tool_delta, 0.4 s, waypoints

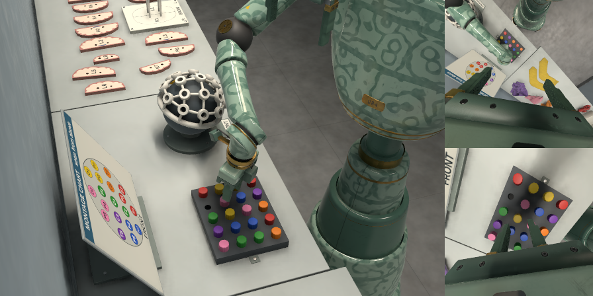R 46 1039 945, -12 99 9, 54 -1 84, 37. L 150 547 910, 0 100 0, 74 0 -67, 110. Base. Camera 1959, 1 69 73, 100 -2 0

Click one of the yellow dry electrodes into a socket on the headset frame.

R491493545501513500500 L500500500 B500500500
